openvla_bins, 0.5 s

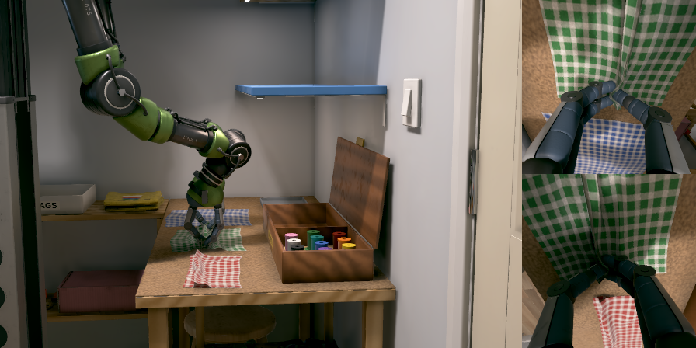R -133 164 1627, 3 99 14, 100 -4 5, 0, tips 0 -12 143, 12 -2 145, -12 -1 144. L -140 138 1815, 3 99 14, -100 4 -6, 0, tips 0 13 143, 12 1 145, -12 1 144. Base. Camera 410, -1 -99 -14

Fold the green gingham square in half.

141 95 125 130 133 80 0 128 128 128 128 128 128 128 128 128 138 95 124 131 133 81 0 128 128 128 128 128 128 128 128 128 128 128 128
